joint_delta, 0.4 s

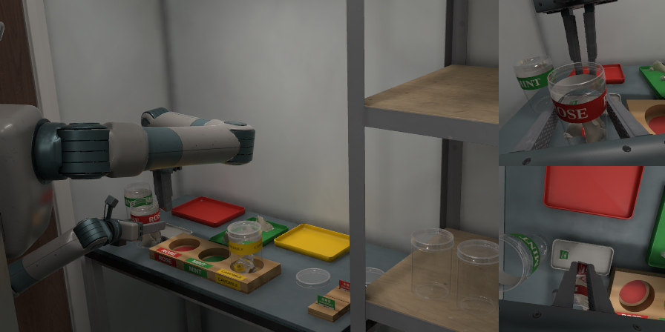R joints 74 41 -79 97 78 -91 87, 631 -247 104, 1 0 -100, -55 -83 0, 18. L joints 14 -6 -60 100 -42 -57 -131, 575 -208 71, 90 -34 -27, -35 -94 0, 79. Torso joints 775. Base. Camera -1295 -772 871, 94 13 -32, 12 -99 -6

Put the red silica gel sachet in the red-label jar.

R554506528602564428596498 L499501500497498503503486 T501 B500500500
